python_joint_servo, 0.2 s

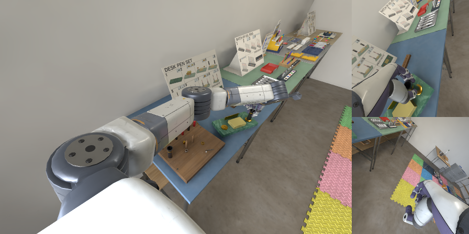R joints 136 76 -126 130 74 -68 56, 470 -300 1012, 0 0 -100, 100 0 0, 11, tips 18 28 107, 18 66 108, 6 43 74, -10 40 66, -21 39 59. L joints 76 18 -75 48 37 -80 80, 766 245 855, 1 -1 -100, -68 -74 0, 18, tips 15 -30 124, 24 -62 126, 7 -64 126, -10 -40 66, -21 -39 59. Torso joints 636. Head 51 43. Camera 103 64 1352, 46 56 -69, 78 -63 0
right.servo_j([2.375, 1.324, -2.198, 2.263, 1.291, -1.182, 0.979])
right.gripper.move(0.011)
right.move_thumb(0.018, 0.028, 0.107)
right.move_index(0.018, 0.066, 0.108)
right.move_middle(0.006, 0.043, 0.074)
right.move_ring(-0.010, 0.040, 0.066)
right.move_little(-0.021, 0.039, 0.059)
left.servo_j([1.332, 0.318, -1.315, 0.832, 0.654, -1.390, 1.388])
left.gripper.move(0.018)
left.move_thumb(0.015, -0.030, 0.124)
left.move_index(0.024, -0.062, 0.126)
left.move_middle(0.007, -0.064, 0.126)
left.move_ring(-0.010, -0.040, 0.066)
left.move_little(-0.021, -0.039, 0.059)
torso.move(0.636)
head.move(0.888, 0.756)

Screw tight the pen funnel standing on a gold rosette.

right.servo_j([2.376, 1.325, -2.197, 2.264, 1.292, -1.182, 0.979])
right.gripper.move(0.012)
right.move_ring(-0.010, 0.041, 0.066)
left.servo_j([1.357, 0.179, -1.299, 0.606, 0.616, -1.494, 1.551])
left.gripper.move(0.013)
left.move_thumb(0.015, -0.033, 0.124)
left.move_index(0.024, -0.060, 0.126)
left.move_middle(0.007, -0.063, 0.125)
left.move_ring(-0.010, -0.040, 0.065)
left.move_little(-0.021, -0.039, 0.058)
